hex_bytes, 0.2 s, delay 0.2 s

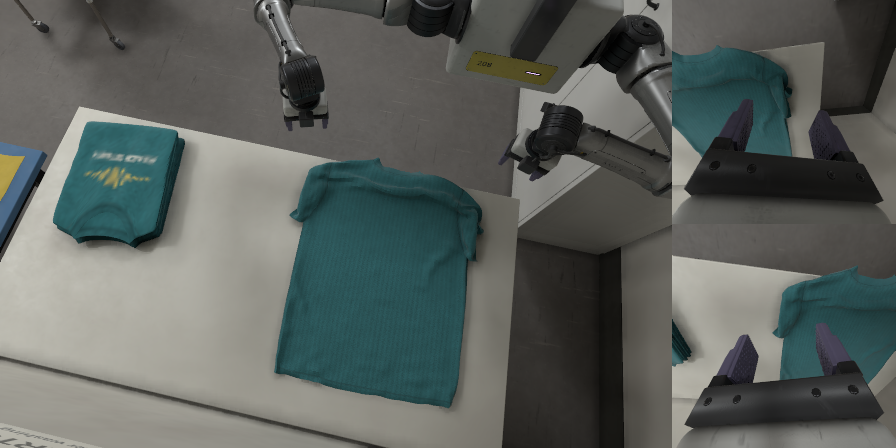R -40 867 573, 2 100 9, 100 -3 9, 72. L 465 867 464, 3 100 10, 87 2 -50, 70. Base. Camera 1138, 3 94 34, 100 -3 0

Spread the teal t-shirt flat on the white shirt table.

7647769278117D76445857898929327E67E199E3C4800800800
